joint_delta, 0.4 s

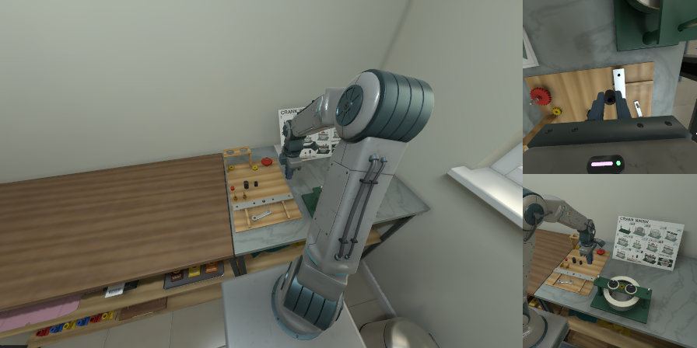R joints 42 21 32 114 -15 48 91, 487 -115 149, 0 0 -100, -100 4 0, 19. Torso joints 534. Base. Head -14 46. Camera 2 130 697, 68 -17 -72, -25 -97 0

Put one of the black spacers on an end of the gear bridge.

R643373491551594550292492 B500500500
